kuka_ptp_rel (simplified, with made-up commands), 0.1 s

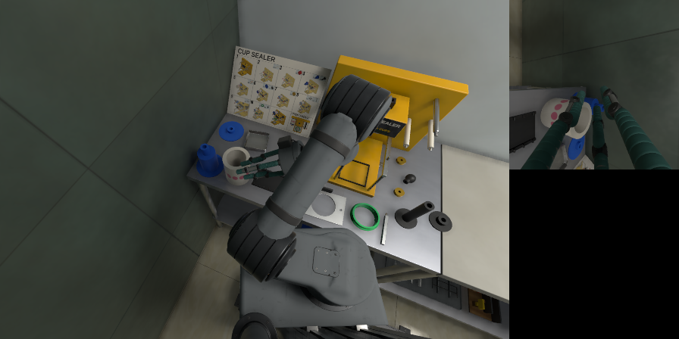R joints -76 116 49 116 24 84 -136, 371 194 208, 6 88 -48, -53 43 73, 35. Torso joints 826. Base. Head -1 60. Camera 7 168 843, 50 -1 -87, -2 -100 0

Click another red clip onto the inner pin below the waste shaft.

PTP_REL {A1 0.06, A2 -0.86, A3 -0.19, A4 -1.33, A5 -1.71, A6 -1.97, A7 0.53}
